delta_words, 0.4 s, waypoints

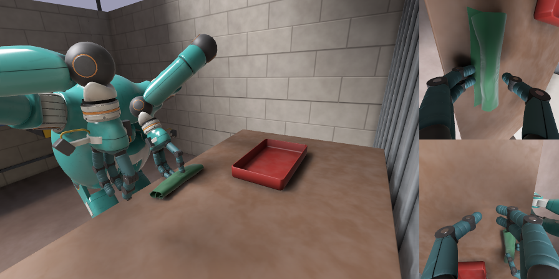R -192 229 368, 1 100 0, -80 0 60, 24, tips 0 -22 146, 12 20 147, -12 20 147. L -128 322 609, 43 85 -32, 68 -53 -50, 47, tips 0 32 146, 12 -32 146, -12 -32 146. Base. Camera 358, -2 34 94, 100 5 0

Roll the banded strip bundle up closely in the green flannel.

R near 1 tipaway 0 open 1t500499500i500501500m500501500 L right 7 near 3 tipaway 10 tipleft 13 close 1t500500500i500501500m500501500
